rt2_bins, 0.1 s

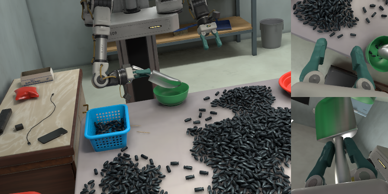R 461 -3 142, -19 98 -8, -77 -20 -61, 15. L 412 291 199, 61 11 -79, 17 -98 0, 44. Camera 1940 -99 717, -91 5 -42, 11 99 -13

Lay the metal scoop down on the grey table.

0 128 126 129 129 117 135 255 128 128 128 128 128 128 98
